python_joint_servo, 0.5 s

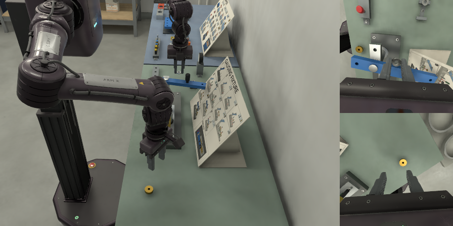R joints 83 82 -103 107 -71 -7 -32, 381 -407 1013, 0 0 -100, -56 -83 0, 46. L joints 98 32 -116 102 -67 2 70, 455 130 1036, 0 1 -100, 100 1 0, 21. Torso joints 903. Base. Camera 421 -1049 1754, 0 77 -64, 100 2 3
right.servo_j([1.442, 1.424, -1.789, 1.869, -1.244, -0.114, -0.551])
right.gripper.move(0.046)
left.servo_j([1.710, 0.550, -2.027, 1.788, -1.174, 0.027, 1.224])
left.gripper.move(0.021)
torso.move(0.903)
base.move(0.000, 0.000, 0.000)

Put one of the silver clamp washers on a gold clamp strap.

right.servo_j([1.371, 1.445, -1.835, 1.855, -1.130, -0.149, -1.246])
left.servo_j([1.646, 0.203, -1.923, 1.719, -1.227, 0.021, 1.514])
left.gripper.move(0.000)
torso.move(0.901)
